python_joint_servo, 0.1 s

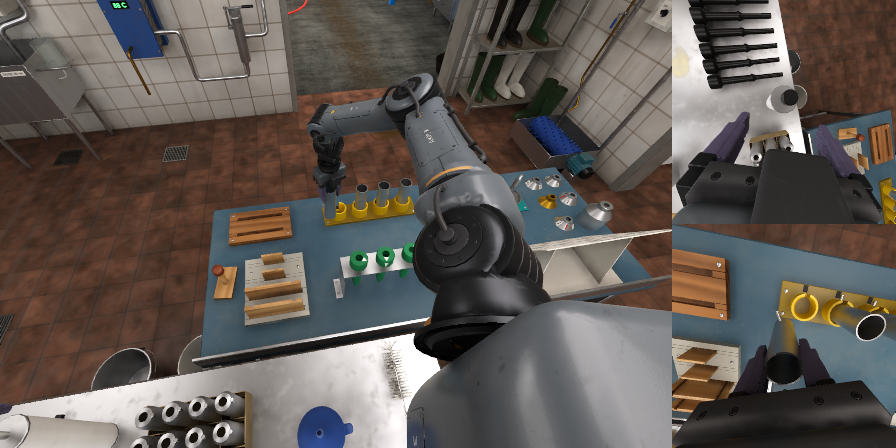R joints 47 86 -83 63 -56 14 -56, 273 -740 191, 0 1 -100, -80 -60 -1, 42. L joints 44 -15 -18 77 7 -98 14, 667 -1 425, 40 -14 -90, -7 -99 12, 94. Torso joints 632. Base. Head -83 54. Camera 169 -73 937, 7 -59 -80, -99 -12 0
right.servo_j([0.818, 1.509, -1.451, 1.096, -0.977, 0.241, -0.986])
right.gripper.move(0.042)
left.servo_j([0.775, -0.255, -0.316, 1.340, 0.129, -1.709, 0.239])
left.gripper.move(0.094)
torso.move(0.632)
base.move(0.000, 0.000, 0.000)
head.move(-1.447, 0.935)

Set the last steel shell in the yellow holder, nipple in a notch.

right.servo_j([0.789, 1.477, -1.436, 0.955, -0.983, 0.298, -0.732])
right.gripper.move(0.028)
left.servo_j([0.776, -0.255, -0.316, 1.339, 0.129, -1.708, 0.239])
